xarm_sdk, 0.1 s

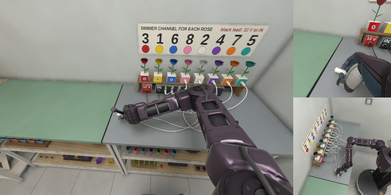R 545 -54 38, 27 52 -81, 84 -54 -7, 0, tips 13 29 90, 16 47 91, 6 36 56, -8 34 51, -18 33 46. Base. Camera 127 -34 544, 67 -29 -68, -39 -92 0
arm.set_servo_cartesian([544.8, -54.2, 38.4, -175.2, -35.3, 54.7])
arm.set_gripper_position(0)
arm.move_thumb(13.2, 29.3, 89.7)
arm.move_index(15.5, 47.4, 90.7)
arm.move_middle(5.7, 36.3, 56.3)
arm.move_ring(-8.2, 33.8, 50.9)
arm.move_little(-17.6, 33.1, 46.0)
base.move(0.0, 0.0, 0.0)

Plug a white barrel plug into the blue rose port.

arm.set_servo_cartesian([548.1, -88.2, 59.4, -168.3, -37.7, 42.0])
arm.set_gripper_position(6)
arm.move_thumb(16.2, 42.3, 82.7)
arm.move_index(18.5, 34.4, 83.7)
arm.move_middle(5.7, 36.3, 53.3)
arm.move_ring(-8.2, 33.8, 48.9)
arm.move_little(-17.6, 33.1, 43.9)
